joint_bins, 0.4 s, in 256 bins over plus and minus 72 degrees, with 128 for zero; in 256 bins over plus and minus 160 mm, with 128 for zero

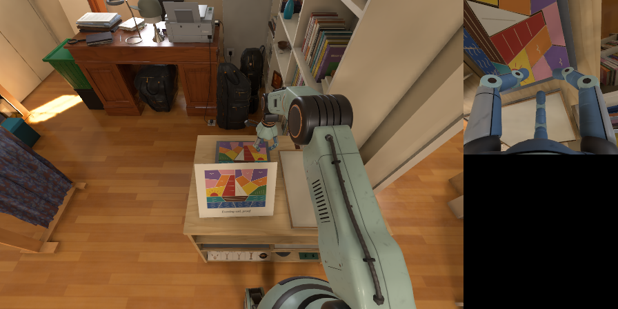R joints -4 62 61 0 52 57, 640 51 75, -1 1 -100, 61 -79 -1, 45, tips 0 -31 147, 26 15 147, -27 16 147. Torso joints 314. Base. Camera 43 209 798, 60 -1 -80, -1 -100 0

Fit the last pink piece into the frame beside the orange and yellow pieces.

128 116 129 128 140 128 81 128 128 128 128 128 128 128 128 128 128 128 128 128
